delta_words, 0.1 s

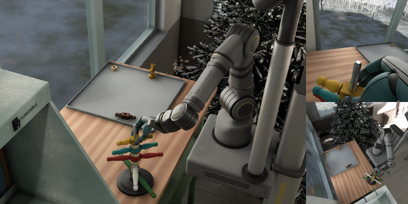R -36 942 1055, -54 82 -17, -32 -2 95, 17, tips 13 25 104, 18 54 105, 3 55 105. Base. Camera 1149, 1 60 80, 100 -2 0

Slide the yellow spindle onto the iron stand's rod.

R down 2 tipaway 0 open 4t500498500i500502500m500502500
